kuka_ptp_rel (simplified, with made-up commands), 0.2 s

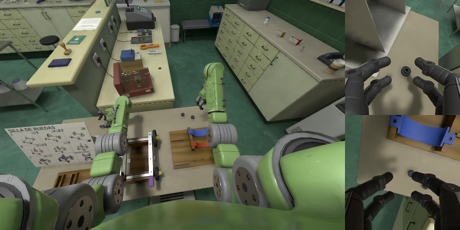R joints 9 4 70 38 117 149 2, 549 -283 186, -2 -3 -100, -29 96 -2, 29, tips 19 -23 147, 18 23 146, -18 22 146, -18 -23 147. L joints 2 14 51 15 97 102 -7, 572 413 86, -6 78 -63, 95 23 21, 38, tips 18 27 147, 18 -27 147, -18 -27 147, -18 27 146. Torso joints 777. Base. Head -8 56. Camera 105 -10 784, 55 -8 -83, -14 -99 0

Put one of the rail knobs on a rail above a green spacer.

R: PTP_REL {A1 0.00, A2 -0.07, A3 0.05, A4 0.04, A5 -0.02, A6 0.02, A7 -0.02}
L: PTP_REL {A1 0.47, A2 2.63, A3 -4.06, A4 -1.85, A5 -0.81, A6 -4.78, A7 -3.03}
L: GRIP(37.7)
